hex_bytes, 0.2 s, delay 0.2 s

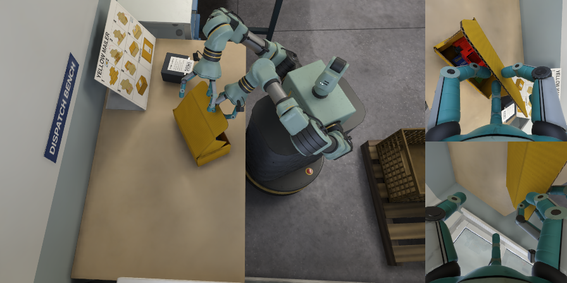R -32 933 512, -25 80 -55, 97 22 -12, 115, tips 0 -65 147, 56 32 147, -57 32 146. L 24 1031 508, -66 68 -32, -61 -74 -29, 20, tips 0 18 133, 16 -9 132, -15 -9 132. Base. Camera 1278, 1 94 35, 100 -1 0

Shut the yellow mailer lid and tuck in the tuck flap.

7F473AA1870F7BE6D1314800800800800800800800800800804801801800800800DBF800800800800800800800800800800800800
